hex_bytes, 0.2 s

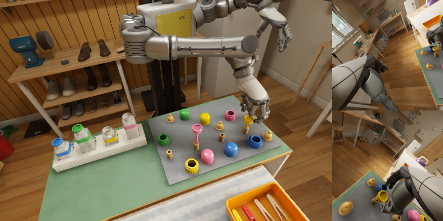R 278 457 463, 0 100 0, 40 0 -92, 49, tips 13 18 134, 25 84 135, 7 83 136, -11 44 71. L 414 318 739, 0 100 0, -67 0 74, 104, tips 9 10 133, 25 -112 135, 7 -113 135, -11 -113 131. Base. Camera 1413, -6 66 74, 100 9 0

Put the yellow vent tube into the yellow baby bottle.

7E07F38818008008009B38098407FF8007BE8007F47AC801800800800800800800800800800000800800800800800800800800800800800800800800800
